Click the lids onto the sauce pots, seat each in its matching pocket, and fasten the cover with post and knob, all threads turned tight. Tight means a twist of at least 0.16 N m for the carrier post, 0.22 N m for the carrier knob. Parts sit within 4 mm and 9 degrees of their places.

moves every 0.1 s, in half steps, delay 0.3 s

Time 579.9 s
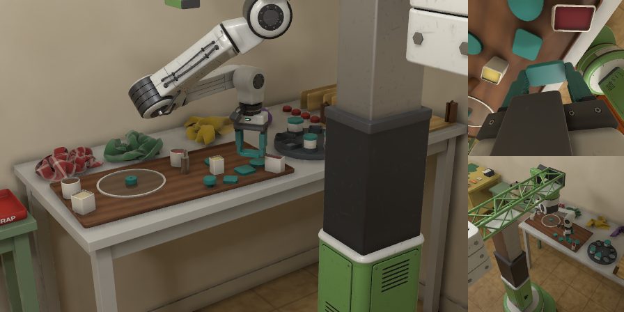C521 R511678719500600500592500461063e442616668

R532514519500510500500
R513510509
hold
R500500500
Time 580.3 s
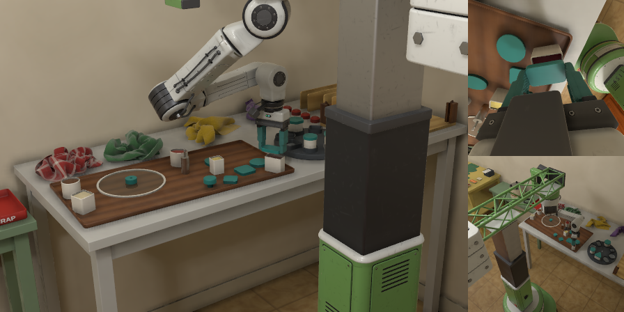C521 R525679727500600500585500448063e452625689

hold
hold
R500508498
R500518498500502500500e503506490
R502524500
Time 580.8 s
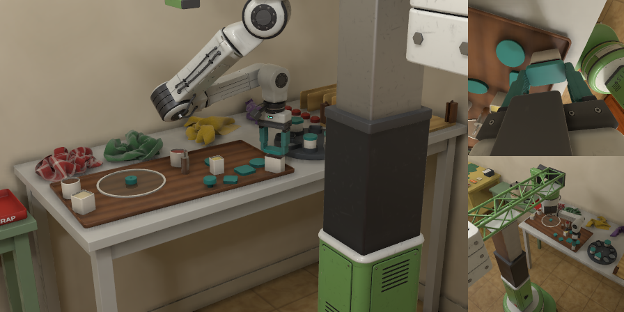C521 R527680728500600500584500446063e453626690

R502524500
R500522500
R500520500
R500522500
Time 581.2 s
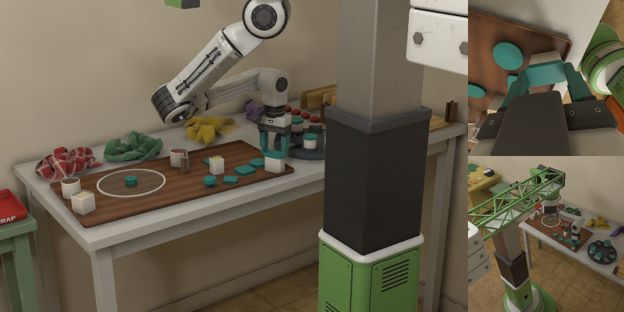C521 R527684728500600500584500445063e454627689

R500528500
hold
hold
R500520500
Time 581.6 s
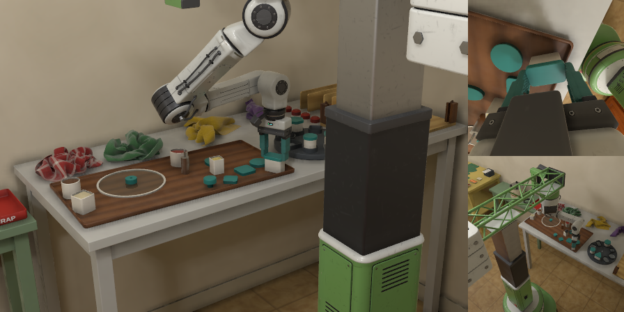C521 R527686728500600500584500445063e454627688

R500512500
R500496500
R500480500
R500472500
R500476500
